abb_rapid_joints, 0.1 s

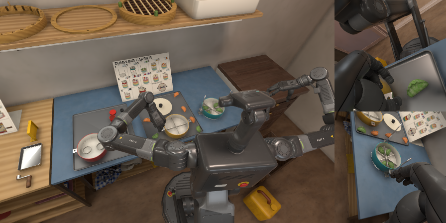R joints 123 85 -94 89 126 -96 -57, 370 -445 272, 0 0 -100, 34 94 0, 96, tips 15 -12 123, 21 106 124, 4 106 125, -13 107 122, -28 104 102. L joints 69 68 -67 109 118 -99 -108, 322 285 80, 6 -9 -99, 85 52 0, 15, tips 15 -26 124, 15 -68 125, 7 -43 74, -10 -40 66, -22 -39 59. Torso joints 260. Base. Camera -262 324 985, 62 -10 -78, -9 -99 5
T_ROB_R: MoveAbsJ [122.6,84.9,-93.8,88.6,125.6,-96.4,-56.6], vmax, fine, tool0;
T_ROB_R: g_MoveTo 96.0;
T_ROB_R: Set_thumb [15.1,-12.1,123.1];
T_ROB_R: Set_index [21.1,105.7,124.2];
T_ROB_R: Set_middle [4.0,106.3,125.3];
T_ROB_R: Set_ring [-12.5,106.7,121.6];
T_ROB_R: Set_little [-28.1,104.4,102.2];
T_ROB_L: MoveAbsJ [69.2,68.0,-67.4,108.9,118.4,-98.8,-107.9], vmax, fine, tool0;
T_ROB_L: g_MoveTo 14.5;
T_ROB_L: Set_thumb [15.0,-25.9,124.3];
T_ROB_L: Set_index [15.0,-67.6,125.4];
T_ROB_L: Set_middle [6.7,-43.3,73.9];
T_ROB_L: Set_ring [-9.7,-39.9,65.8];
T_ROB_L: Set_little [-21.6,-39.1,59.0];
Set_torso [259.8];
Set_base [0.0,0.0,0.0];

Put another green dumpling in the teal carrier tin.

T_ROB_R: Set_thumb [14.9,-12.0,123.1];
T_ROB_R: Set_ring [-12.6,106.7,121.6];
T_ROB_R: Set_little [-28.2,104.3,102.2];
T_ROB_L: MoveAbsJ [67.8,69.2,-68.1,109.5,117.5,-97.5,-109.4], vmax, fine, tool0;
T_ROB_L: g_MoveTo 20.3;
T_ROB_L: Set_thumb [15.0,-20.4,124.3];
T_ROB_L: Set_index [15.0,-73.1,125.4];
T_ROB_L: Set_middle [6.6,-43.3,74.0];
T_ROB_L: Set_ring [-9.8,-39.8,65.9];
T_ROB_L: Set_little [-21.4,-39.1,59.1];
Set_base [0.1,-0.1,0.0];
